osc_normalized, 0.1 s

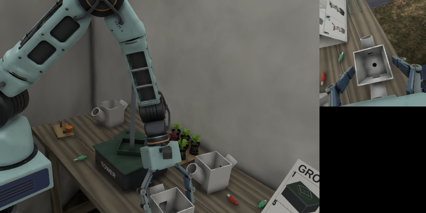R 333 -311 74, -11 -45 -89, -97 25 -1, 125. Base. Camera -161 -701 653, 67 63 -40, 70 -71 7

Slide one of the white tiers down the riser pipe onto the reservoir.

[0.001, -0.002, -0.004, 0.000, 0.000, 0.000, -0.82, 0.000, 0.000, 0.000]
